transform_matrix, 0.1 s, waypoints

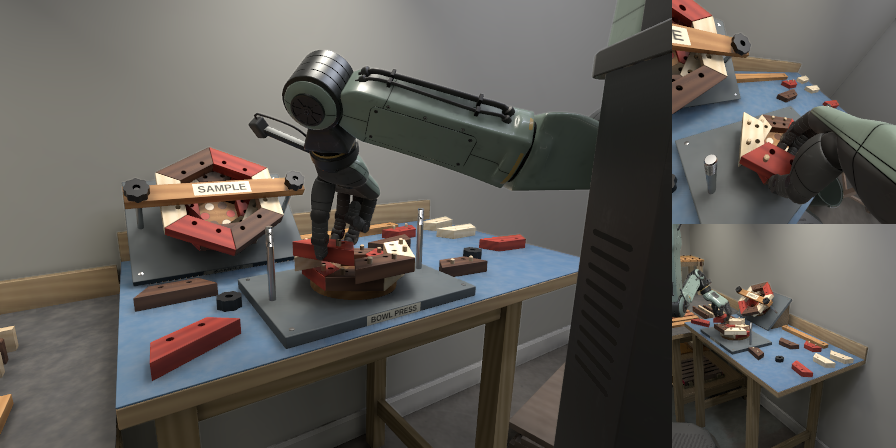R 230 359 116, 7 18 -98, 93 -37 0, 38, tips 19 26 148, 30 83 150, 8 84 150, -13 51 67. Base. Camera -355 251 281, 96 17 -22, 17 -99 -1
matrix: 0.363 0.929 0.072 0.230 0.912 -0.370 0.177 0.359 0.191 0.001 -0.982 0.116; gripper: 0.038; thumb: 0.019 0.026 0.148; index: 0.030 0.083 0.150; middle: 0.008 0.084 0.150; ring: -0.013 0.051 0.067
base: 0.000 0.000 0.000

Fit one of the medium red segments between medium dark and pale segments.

matrix: 0.363 0.929 0.072 0.232 0.912 -0.370 0.177 0.359 0.191 0.001 -0.982 0.110; gripper: 0.024; thumb: 0.023 0.067 0.135; index: 0.028 0.062 0.144; middle: 0.007 0.064 0.142
